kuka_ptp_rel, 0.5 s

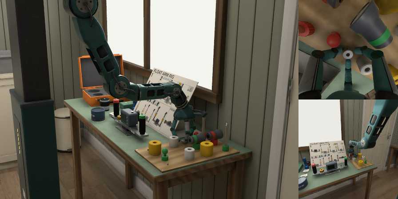R joints 1 17 70 2 -51 165, 529 -26 19, -5 -13 -99, -98 -17 7, 37, tips 0 -27 152, 23 13 152, -23 13 152. Torso joints 731. Base. Camera -346 -1297 635, 46 85 -27, 88 -48 0

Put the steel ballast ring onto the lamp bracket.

PTP_REL {A1 -0.10, A2 0.29, A3 -1.59, A4 -0.05, A5 1.24, A6 0.07}
GRIP(31.2)
SET_thumb({thumb_x 0.0, thumb_y 5.4, thumb_z 1.0})
SET_index({index_x -3.9, index_y -2.6, index_z 1.1})
SET_middle({middle_x 3.8, middle_y -2.3, middle_z 0.7})
